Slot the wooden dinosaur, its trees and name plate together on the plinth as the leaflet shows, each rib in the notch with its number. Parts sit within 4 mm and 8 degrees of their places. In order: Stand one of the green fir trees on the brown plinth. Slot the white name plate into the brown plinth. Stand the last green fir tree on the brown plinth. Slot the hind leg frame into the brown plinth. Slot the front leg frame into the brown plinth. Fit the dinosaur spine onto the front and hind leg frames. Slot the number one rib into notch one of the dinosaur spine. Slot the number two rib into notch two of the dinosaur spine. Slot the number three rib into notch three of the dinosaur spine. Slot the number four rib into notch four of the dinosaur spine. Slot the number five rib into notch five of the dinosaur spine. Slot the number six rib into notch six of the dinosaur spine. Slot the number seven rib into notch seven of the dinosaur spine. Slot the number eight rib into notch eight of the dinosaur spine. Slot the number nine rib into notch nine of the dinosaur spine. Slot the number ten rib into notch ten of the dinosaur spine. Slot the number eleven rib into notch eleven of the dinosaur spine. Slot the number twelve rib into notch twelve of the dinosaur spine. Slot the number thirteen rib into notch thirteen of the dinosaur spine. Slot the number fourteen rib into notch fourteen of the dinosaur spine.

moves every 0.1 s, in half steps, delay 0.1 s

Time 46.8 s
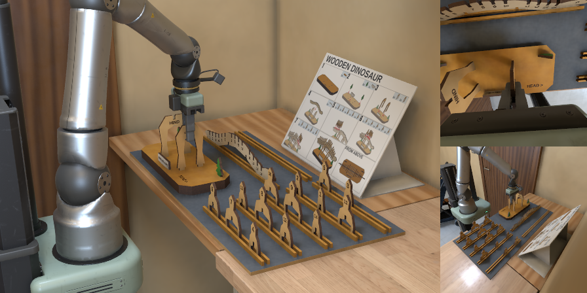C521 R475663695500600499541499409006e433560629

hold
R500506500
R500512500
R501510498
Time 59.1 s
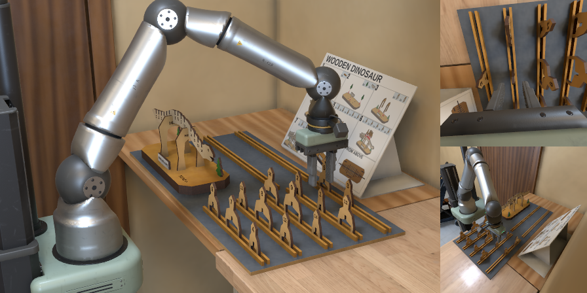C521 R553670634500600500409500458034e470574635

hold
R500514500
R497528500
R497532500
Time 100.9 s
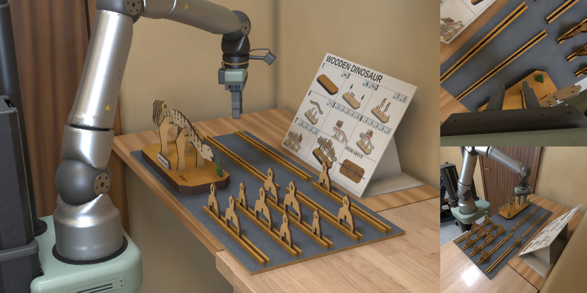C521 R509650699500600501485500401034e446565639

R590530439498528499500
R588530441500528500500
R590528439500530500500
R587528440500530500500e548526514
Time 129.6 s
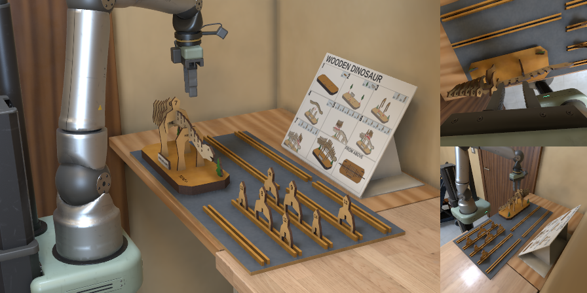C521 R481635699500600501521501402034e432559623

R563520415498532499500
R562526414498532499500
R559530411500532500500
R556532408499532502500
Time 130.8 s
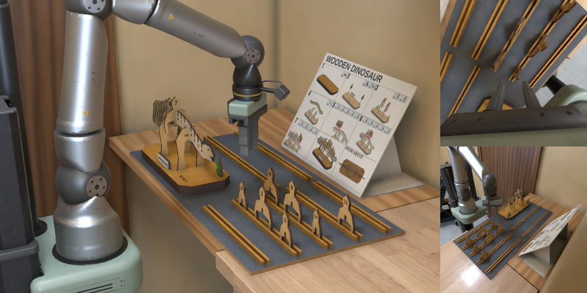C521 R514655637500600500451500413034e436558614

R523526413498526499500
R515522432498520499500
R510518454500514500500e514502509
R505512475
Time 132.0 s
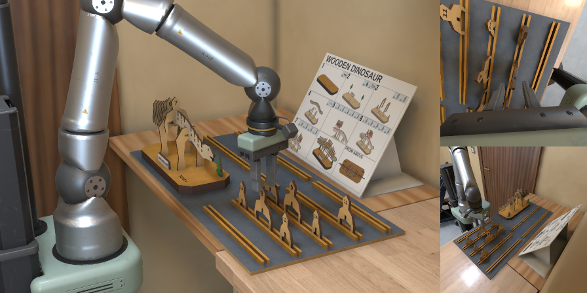C521 R519665618500600500424500435034e441559616

R498518499500538500500
R500512500500534500500
R500504500500520500500
hold
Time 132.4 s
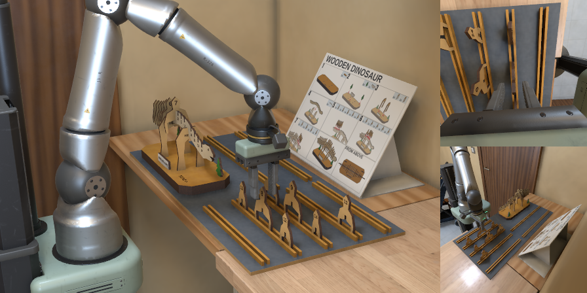C521 R519669618500600500410500457034e444560618

R500500500
R500500500500500500484
hold
hold
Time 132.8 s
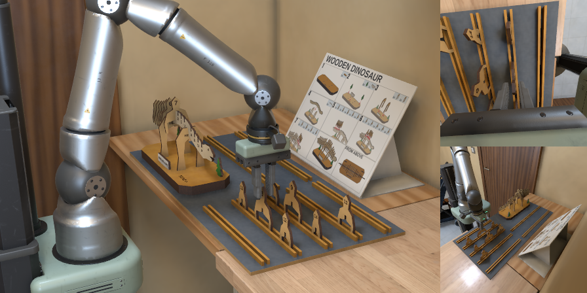C521 R519669618500600500409500458018e444560618

hold
R500500500500500500482
hold
hold
hold
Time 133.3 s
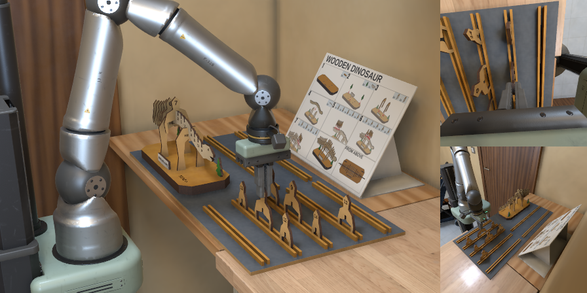C521 R519669618500600500409500458005e444560618

R500496500
R500480500
R499460502
R494444508500496500500
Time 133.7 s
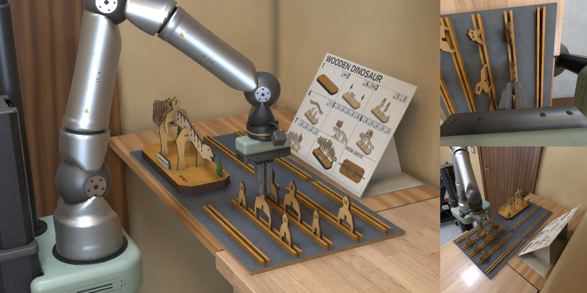C521 R519666618500600500409500458005e443559617

R490438518500490500500
R480436536500482500500
R472434552500476500500
R465438564500470500500
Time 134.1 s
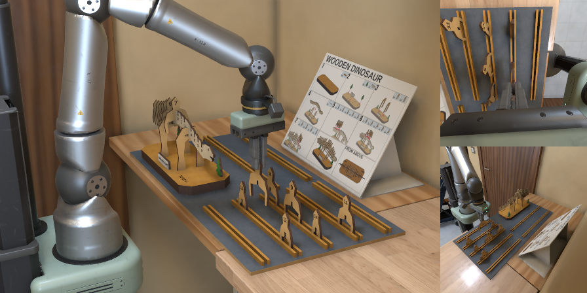C521 R516652624500600500414500449005e435558612

R461442572500464500500
R457448576500462500500
R457454576502462501500
R460462576502464501500
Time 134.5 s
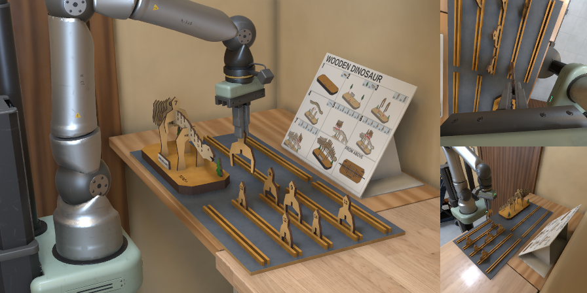C521 R507640639501600500431501428005e426557606

R459468578499464502500
R457472576500462500500
R457476576502462501500
R458478575502462501500
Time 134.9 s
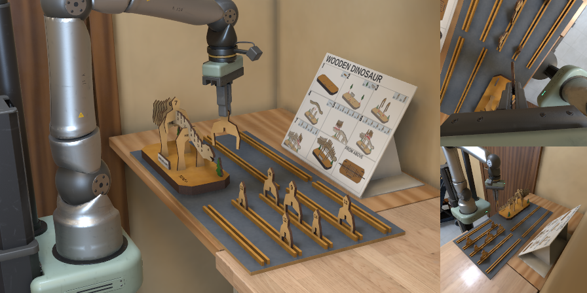C521 R497632658500600500457501410005e424557605

R459484578500462500500
R457488576500464500500
R457490576500464500500
R460494576502464501500
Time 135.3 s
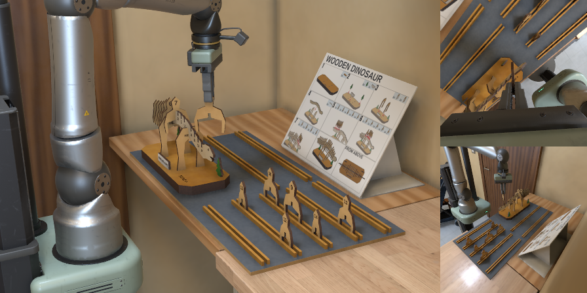C521 R488629673500600500480500402005e425557608

R460498576502462501500
R458502575500462500500
R457508576500464500500
R457512576500464500500
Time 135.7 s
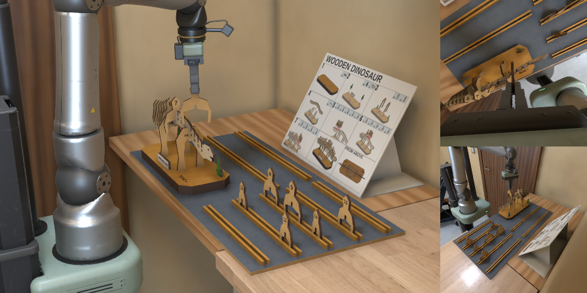C521 R479629690500600500509500400005e428557615

R460514573500464500500
R462518567502466501500
R470520558502472501500
R478520542500480500500
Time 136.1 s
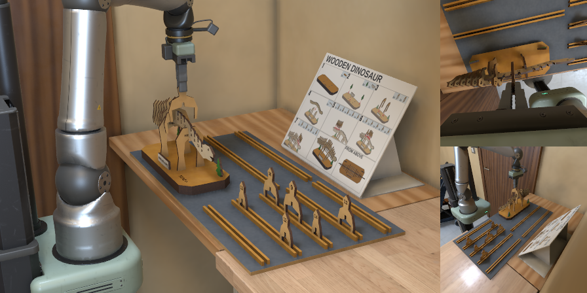C521 R471633705500600500535500406005e430559624

R485518524500488500500
R494510510
hold
hold
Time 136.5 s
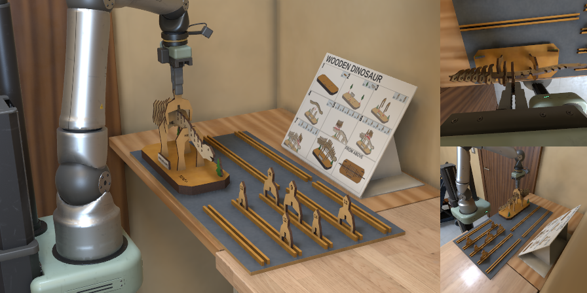C521 R468635710500600500542500409005e432560629

hold
R501508498
R503516500
R503520500
R501522498
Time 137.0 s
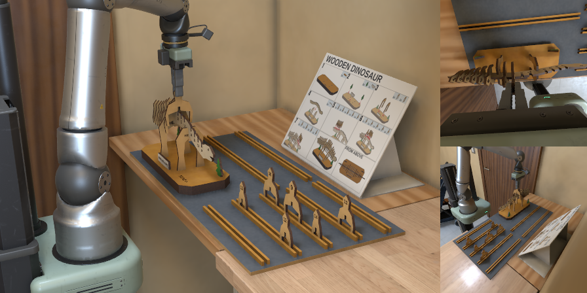C521 R468638710500600500542500409005e432560630

R500520500
R500516500
R500514500
R500512500
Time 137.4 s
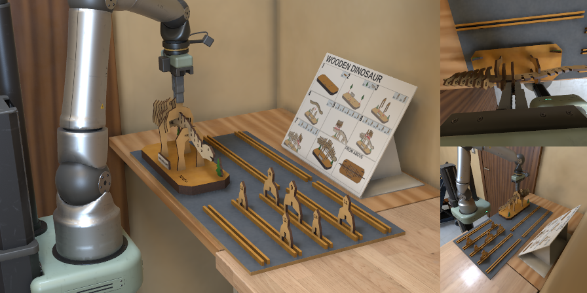C521 R468641710499600500542500409005e432560630

hold
R500502500
hold
hold
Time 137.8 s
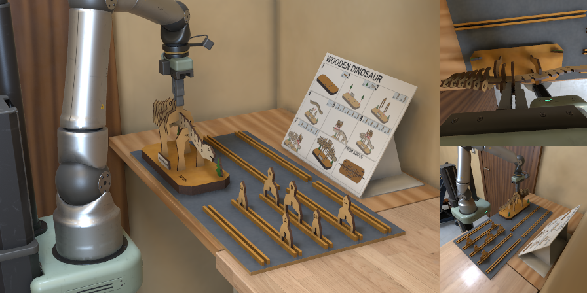C521 R468643710500600500542500409005e432560631

hold
hold
hold
hold
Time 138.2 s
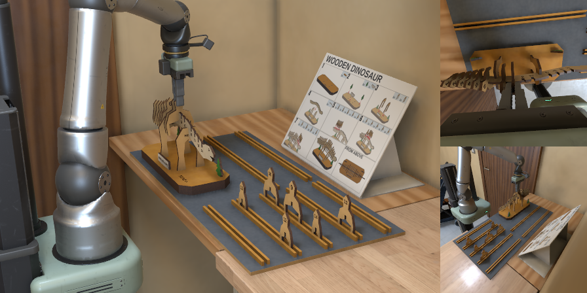C521 R468643710500600500542500409005e432560631

hold
hold
hold
hold
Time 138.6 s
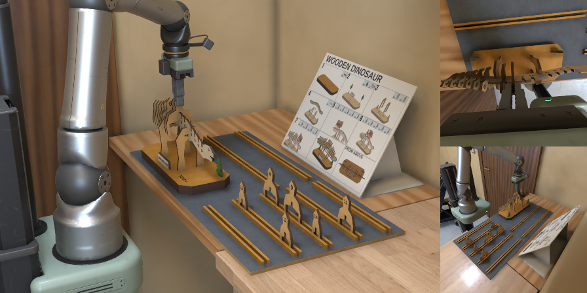C521 R468643710500600500542500409005e432560631

hold
hold
hold
R500500500500500500510
R500500500500500500508
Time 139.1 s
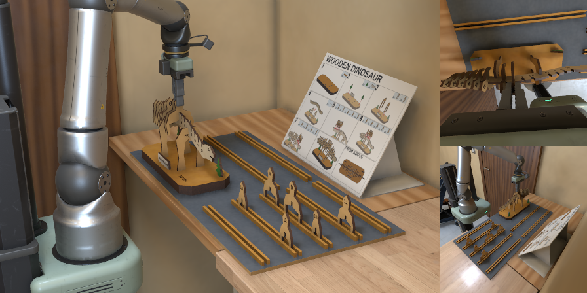C521 R468643710500600500542500409005e432560631

hold
hold
hold
R500484500
R500464500
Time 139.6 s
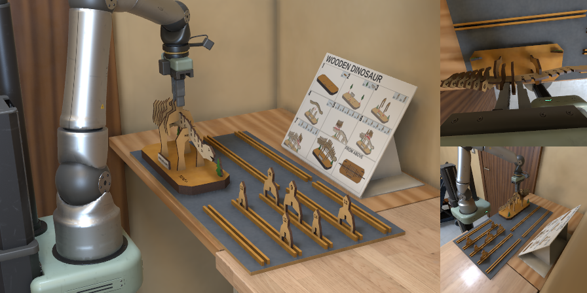C521 R468643710499600500542500409013e432560631

R501454498
R504458495500502500500
R514468483500508500500
R527480468500514500521
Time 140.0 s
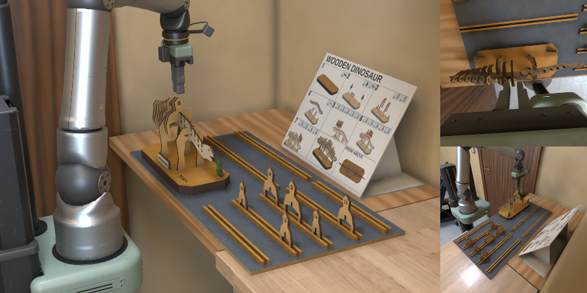C521 R469634709500600500541500409013e432560629

R542492449500520500500
R554502433500526500500
R561510424500530500500
R564516420500530500500
